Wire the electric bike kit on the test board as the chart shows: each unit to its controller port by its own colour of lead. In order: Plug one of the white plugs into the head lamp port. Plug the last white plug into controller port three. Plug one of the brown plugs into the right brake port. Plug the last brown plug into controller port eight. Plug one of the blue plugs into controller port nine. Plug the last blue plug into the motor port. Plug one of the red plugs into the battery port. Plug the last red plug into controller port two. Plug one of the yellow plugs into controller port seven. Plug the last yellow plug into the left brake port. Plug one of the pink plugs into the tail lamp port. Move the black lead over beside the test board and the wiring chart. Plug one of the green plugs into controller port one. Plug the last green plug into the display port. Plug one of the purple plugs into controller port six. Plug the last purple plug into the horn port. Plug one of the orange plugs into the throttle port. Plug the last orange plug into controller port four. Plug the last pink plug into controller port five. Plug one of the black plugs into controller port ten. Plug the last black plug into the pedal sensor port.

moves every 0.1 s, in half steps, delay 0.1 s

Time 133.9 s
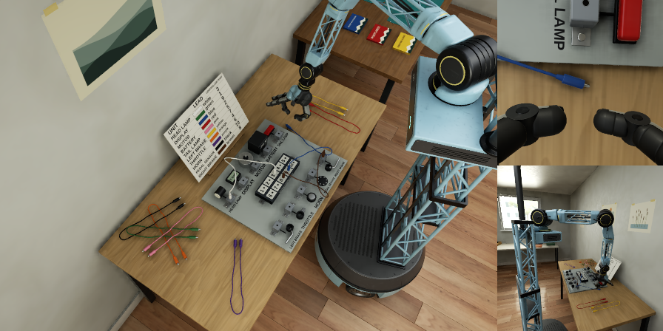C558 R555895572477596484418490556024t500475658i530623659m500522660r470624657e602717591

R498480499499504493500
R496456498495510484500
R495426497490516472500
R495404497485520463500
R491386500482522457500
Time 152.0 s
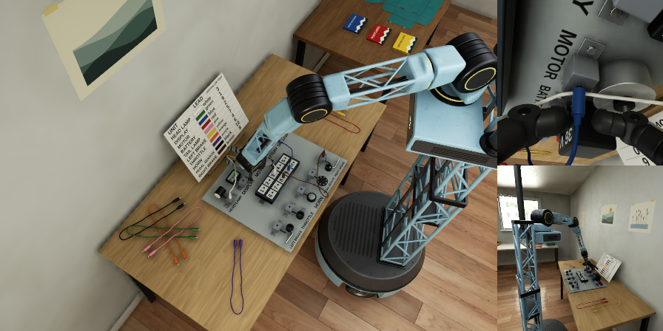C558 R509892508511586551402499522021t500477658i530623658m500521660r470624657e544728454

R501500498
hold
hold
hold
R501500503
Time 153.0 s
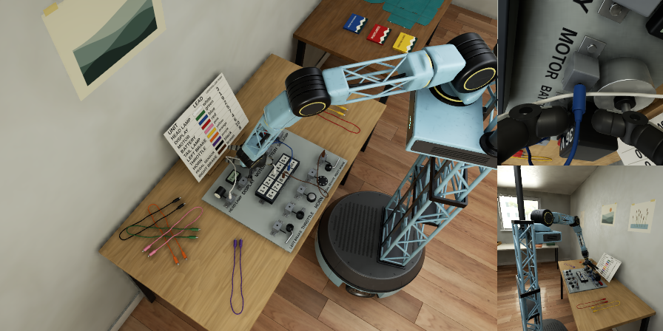C558 R509892508511587549403500523019t500478658i530625657m500521660r470624657e543725458

Rt500504500m500495500
Rt500504500m500495500
Rt500503500m500495500
Rt500503500m500495500
Rt500504500m500495500
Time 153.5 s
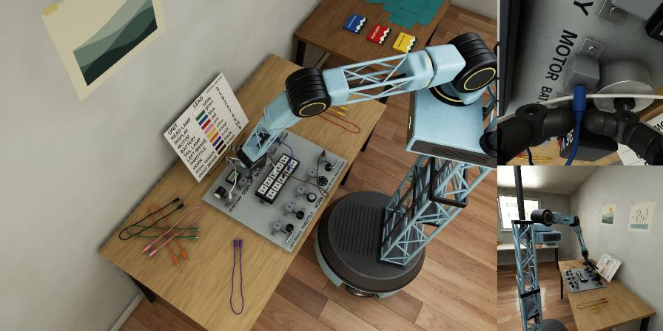C558 R509892507511587549403500523006t500483658i530625657m500513660r470624657e543725457

Rt500499500m500499500
Rt500506497i500497503m500489494r500497503
Rt500512493i500495505m500480488r500493506
R500504500t500516490i500493506m500474482
R500508500i500492506r500492506
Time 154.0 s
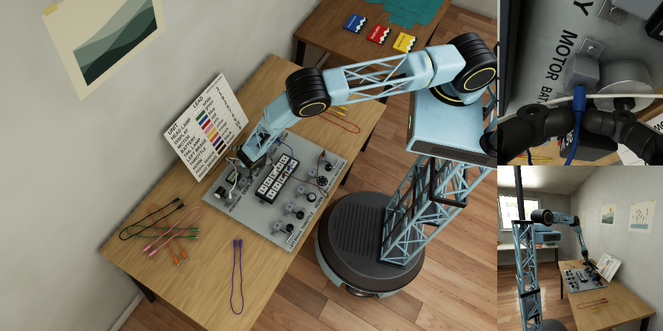C558 R509892507511587549403500523005t500484658i530622660m500512661r470620661e543725457

R500512500i500492506r500492506
R500516500t500516490i500492506r500492506
R500520500i500492505r500492505
R500520500i500492505r500492505
Ri500492505r500492505
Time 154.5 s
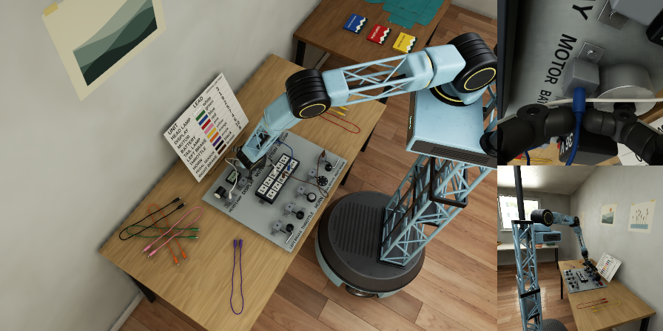C558 R509894507511587549403500523005t500484658i530609669m500512660r470608669e543726458

R501512498i500492505r500492505
Ri500492504
hold
hold
Rt500514491i500501499m500477485r500502498
Rt500506495i500512493m500489492r500512493
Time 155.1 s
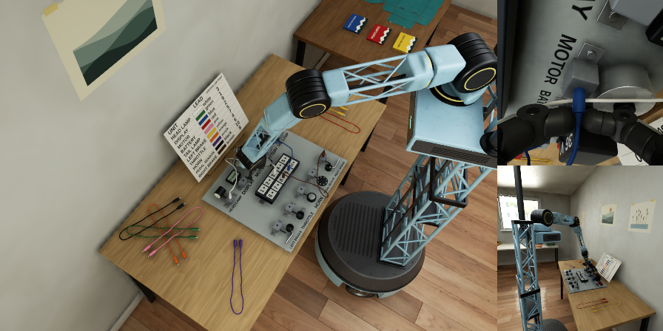C558 R509894507511587549403500523005t500484658i530598675m500512660r470599675e543727458

Rt500496499i500517490m500504498r500520487
Rt500492500i500521486m500510500r500520486
Rt500491501i500517487m500511501r500514489
Rm500509502r500506494
Rt500495501m500503501r500504497
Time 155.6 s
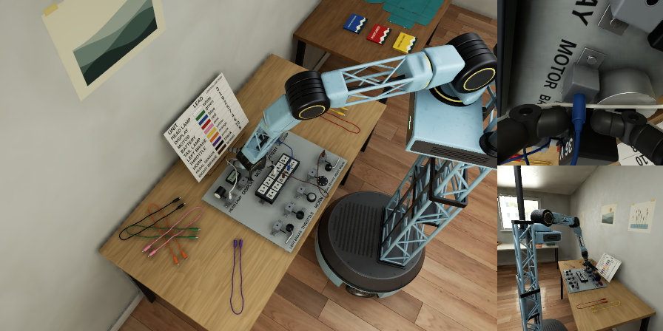C558 R509895507511587549403500523021t500477658i530621659m500521660r470622659e543728458

Rr500503497
R499492497
R498476490r500502498
R497448485496502498500
R498420483490504493500t500501500
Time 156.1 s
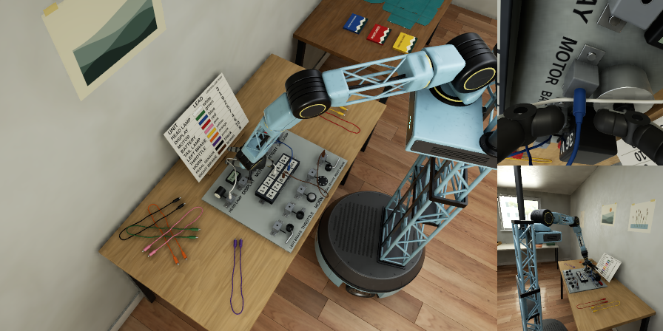C558 R509892505511587548403500523026t500474658i530624657m500523660r470625657e543726457

R499412493482508486500t500502500
R503420506476512481500
R506430514473516479500
R505432516471516478500
R505428516468518479500
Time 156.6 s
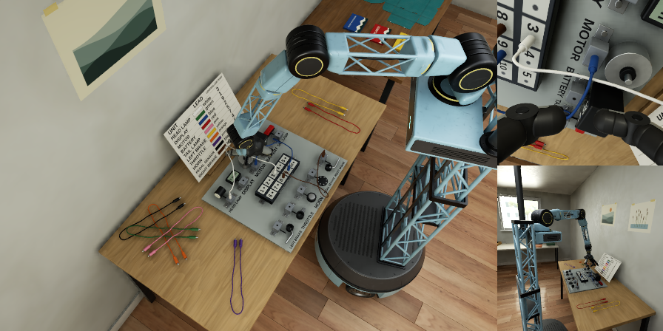C558 R510869505529592528407520530024t500475658i530624657m500522660r470625657e541702484

R506426519466522478500
R509428523465524477500
R516436529465528481500
R526444541465536489500
R538458549468542497500
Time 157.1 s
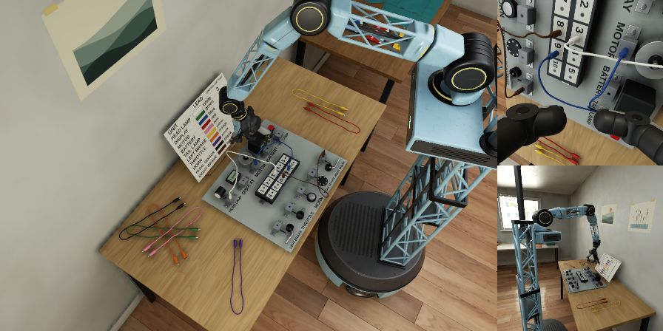C558 R513853509544590496418542539024t500476658i530624657m500522660r470625657e546695511

R551486563477546509500
R560510570486550518500
R565522570493550521500
R565524570497550523500
R566524568499548524500
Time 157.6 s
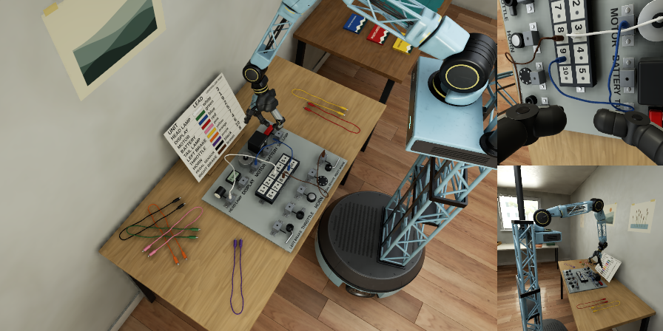C558 R528852525524592468435539564024t500476658i530624657m500522660r470625657e561686543

R564520567501544523500
R561516564504540522500
R561514561505540521500
R560514558505538521500
R558512557506536519500
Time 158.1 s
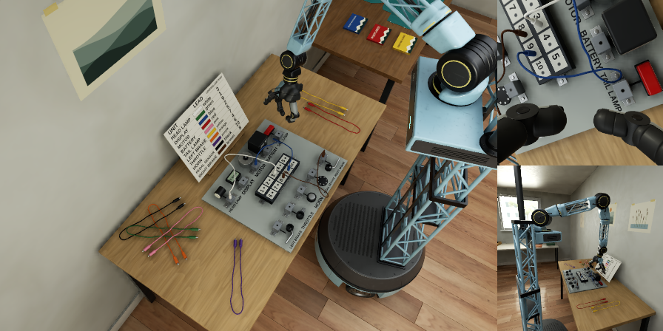C558 R543857541492594468458526587024t500475658i530624657m500522660r470625657e583682570

R556512556508536520500
R557514559509536521500
R562514562512538520500e618532577
R568516565512540520500e607534563
R566528564516544522500e599552556
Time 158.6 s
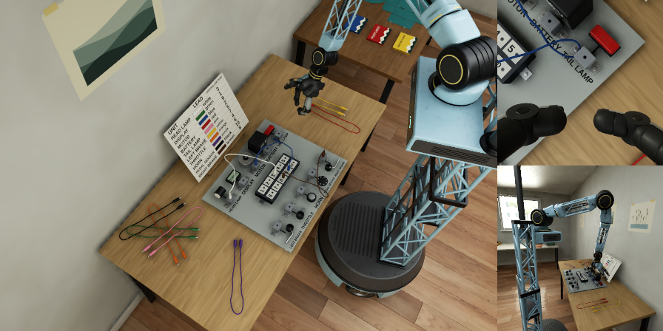C558 R559861557467593484486512598024t500475658i530624657m500522660r470625657e612688592

R566546564521550525500e597584555
R559568556525552522500e557612539
R546586542526548520500e491622513
R533598528526544516500e432626487
R526600523527542514500
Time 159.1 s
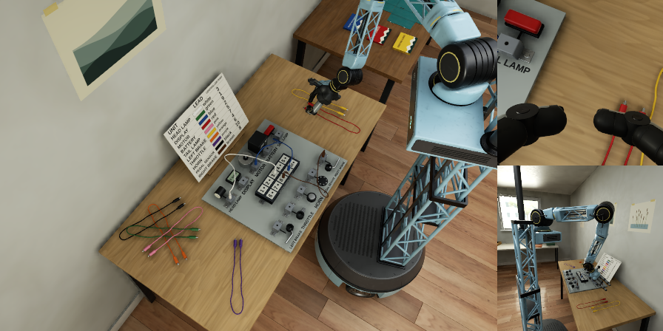C558 R573877572451585520529494596024t500476658i530624656m500522660r470625657e629709602

R525592522526540511500e396626453
R525572517521530507500e403598449
R510550512518520505500e442572465
R505528503511512501500
R504508502
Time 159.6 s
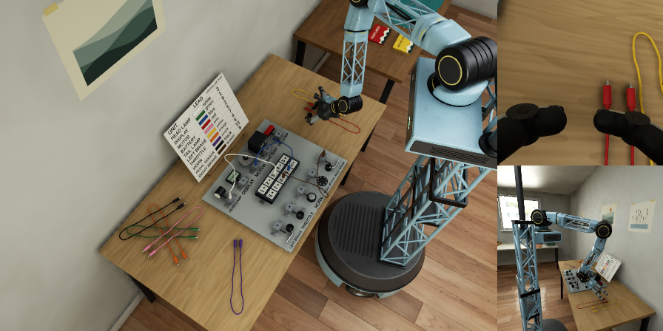C558 R578895578454575547553482583024t500476658i530624656m500522660r470625657e612737595

hold
hold
hold
hold
R500500500
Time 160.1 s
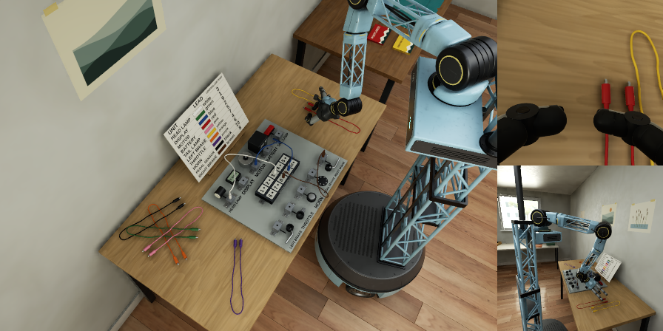C558 R579895578454575548554481582024t500476658i530624656m500522660r470625657e611739594

hold
hold
hold
R500506513
R499516529
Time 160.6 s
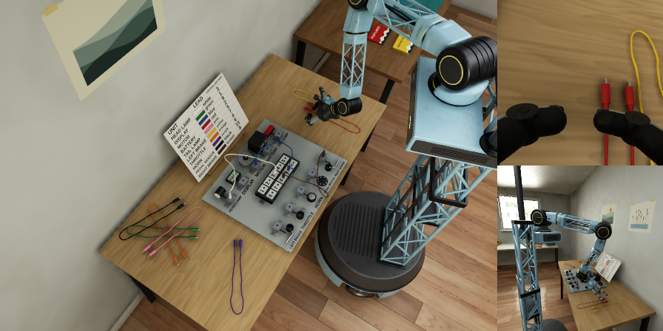C558 R579896578454575548554481582024t500476658i530624656m500522660r470625657e610739594

R501526546498498499500
R503530556
R502532553498498499500
R502532539
R502528522
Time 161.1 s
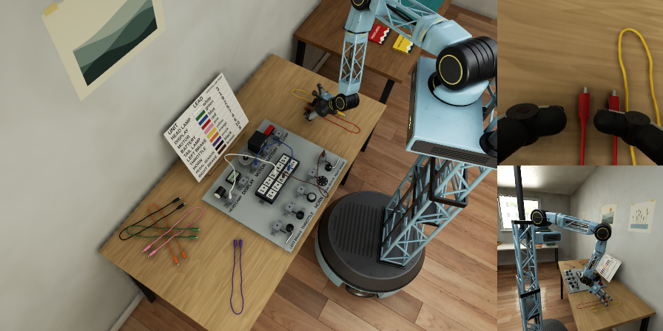C558 R579903590454575547553481583024t500476658i530624656m500522660r470625657e614741595

R501524507
R499518502
R500516500
hold
hold
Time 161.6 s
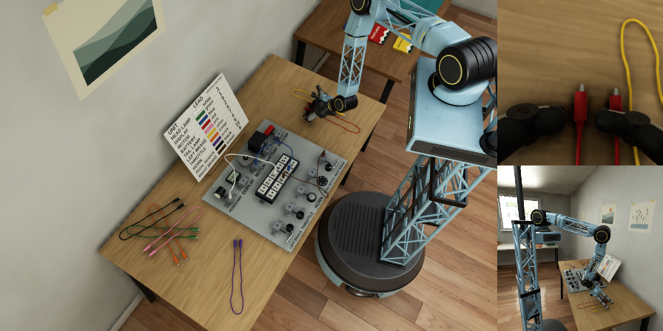C558 R579909592454576546553481583023t500476658i530624656m500522660r470625657e615746595

hold
Rt500501500m500498500
Rt500504500m500495500
Rm500495500
Rt500504500m500495500
Rt500503500m500495500
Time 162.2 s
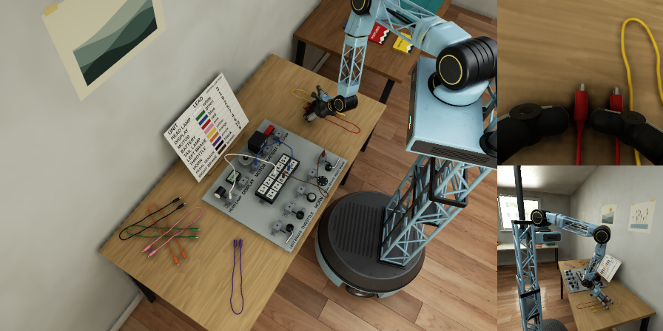C558 R579909592454576546553481583016t500479658i530624656m500518660r470625657e615746595

Rt500503500m500495500
Rt500503500m500495500
Rt500504500m500495500
Rt500504500m500499500
Rt500504500
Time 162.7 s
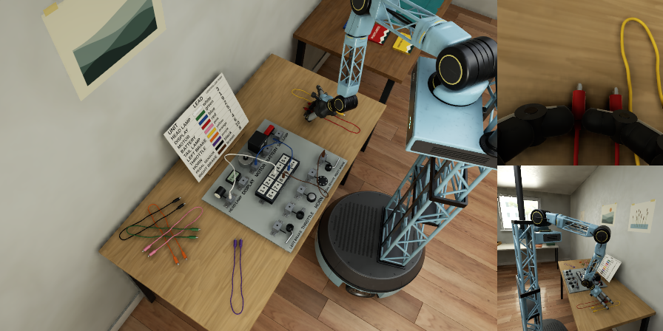C558 R579909592454576547553481583006t500483658i530624656m500512661r470625657e615746595

Rt500502498i500500501m500494496r500499501
Rt500507495i500497503m500484491r500493506
Rt500512491i500493506m500476484
Rt500514491i500493506m500475483r500492506
R500498500i500492506m500476484r500492506
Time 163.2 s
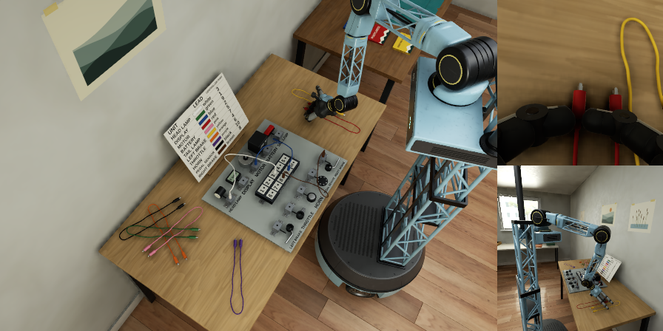C558 R579909592454576547553481583005t500483658i530620660m500512660r470619662e615746595

R500486500t500511494i500492506m500481489r500492506
R497472496t500507495i500492506m500486492r500492505
R489456483i500492505r500492505
R481448467i500492505m500487492r500492505
R475448458t500508495i500492505m500486492r500492505
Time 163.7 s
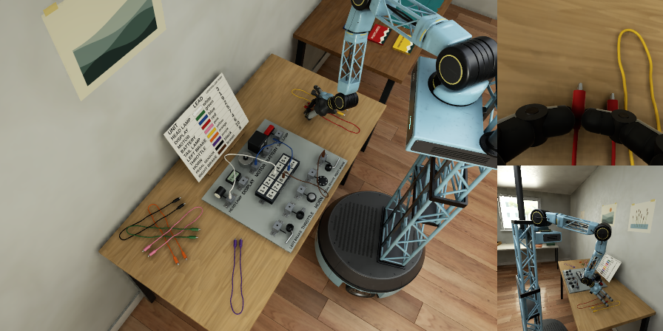C558 R578902590454576547553481583005t500483658i530609669m500511661r470607670e614741596

R473454457t500510494i500492505m500484490r500492505
R477464463t500511493i500492504m500481488r500493503
R483472473t500513492m500479486r500496502
R491486486t500510494i500495502m500484490r500496501
R497496494t500508496i500495502m500487493r500496502
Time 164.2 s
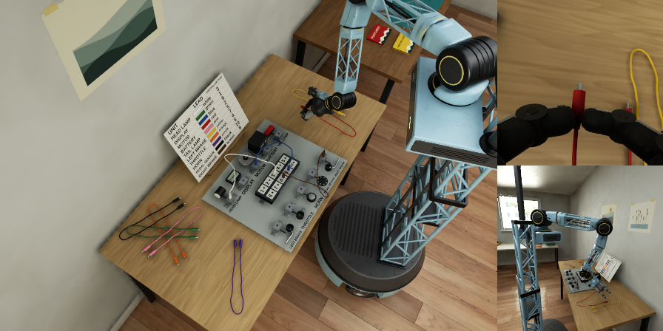C558 R572891581454576547553481583005t500483658i530597675m500511661r470597675e608733594

Rr500497501
Rt500508495i500498501
hold
hold
R498494499499494497500
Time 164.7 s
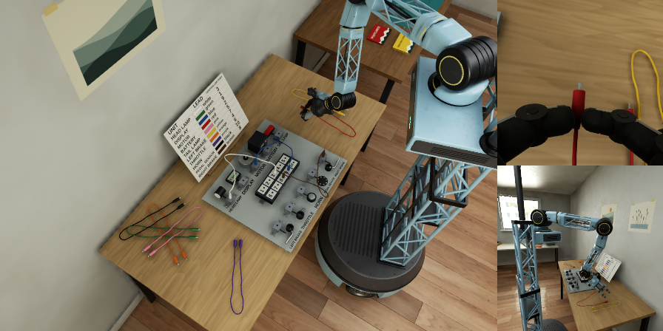C558 R572891580454576547553481583005t500483659i530594677m500511661r470593677e607733593

R494484495499484493500
R488470489500472487500
R483458484500462478500
R478446477503452472500t500509494i500501500m500485491r500501500
R475440475506446467500t500511493m500483489
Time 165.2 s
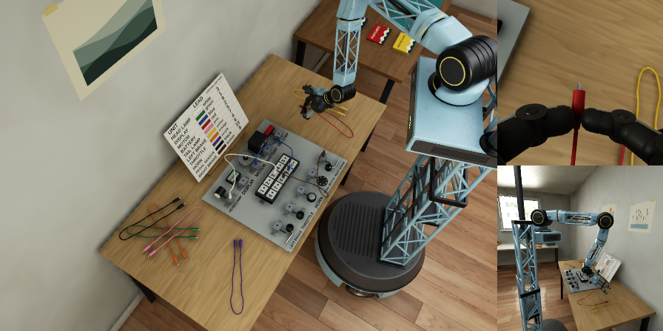C558 R569884578454581536529476592005t500483659i530594677m500511661r470594677e601721591

R472436472510442467500t500512492m500480487
R470436471514442469500t500514491m500478485
R472440467520444470500t500515490m500476483e422414407
R468448465524444472500t500516489m500475482e443430423
R463460458528444476500e455454436
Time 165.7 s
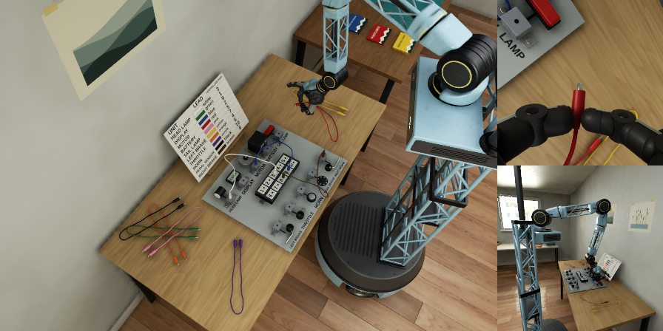C558 R562868570462589525471463588005t500483659i530595677m500511661r470595677e580694571

R459472454532444483500e455478440
R454484445534444486500e454498445
R448494439532442490500e460512452
R447500438530442486500e464512456
R447500438526444480500e468500454
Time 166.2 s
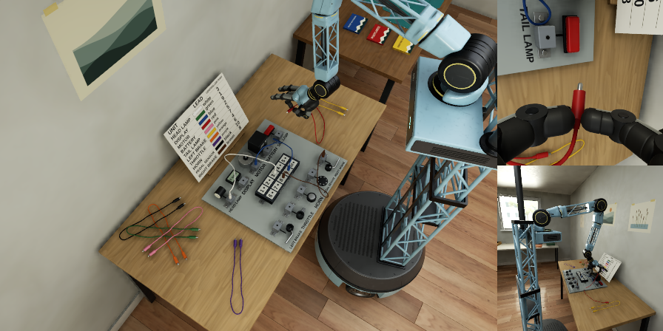C558 R550863556460587530427450547005t500483659i530595677m500511661r470595677e569689556

R447500441525446475500e464490443
R452500445523446469500e462486430
R456502450526448468500e460490425
R461506455530448473500e460504425
R466512457532446478500e457518414
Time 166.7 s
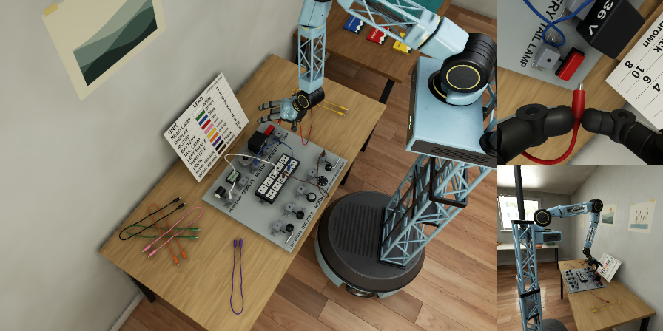C558 R536864542467589532406468493005t500483659i530595677m500511661r470595677e559688541

R470514462536444483500e450524393
R474518464537444490500
R476520465537444494500
R477522470537444499500
R481524472536444505500
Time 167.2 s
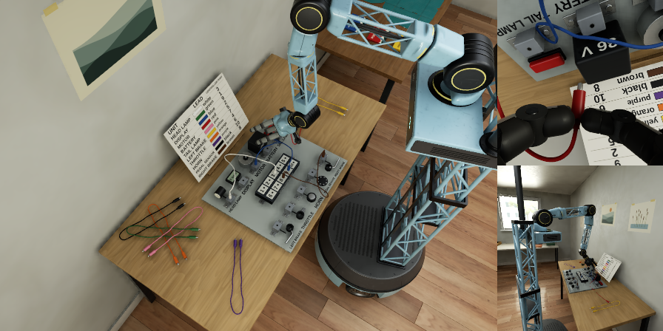C558 R528868533458582540421490439005t500483659i530595677m500511661r470595677e547695514

R483532473532448508500e477584427
R485540476528452510500e482588443
R491544486520466508500e490586463
R497544496
R500532500t500515490i500499500m500478485r500499500
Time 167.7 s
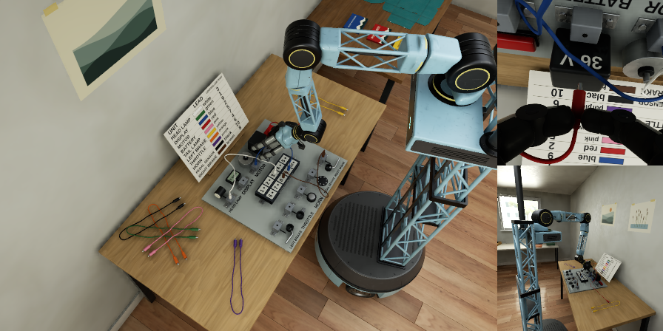C558 R524878527438569538452505412005t500483659i530595677m500511661r470595677e541715497

R502514501499500502500t500516489m500476484
Rt500513492i500498500m500480487r500498500
Rt500510494i500497501m500485491r500497501
Rt500509495i500499500m500486492r500499501
Rr500501500
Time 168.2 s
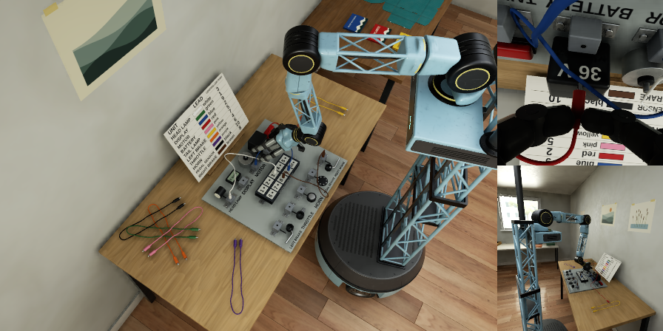C558 R524881527438569538452504412005t500483659i530592677m500511661r470592677e541720496

R500504500i500502499
R501518498
R501534498501500498500
R503540499
R502534501r500501499
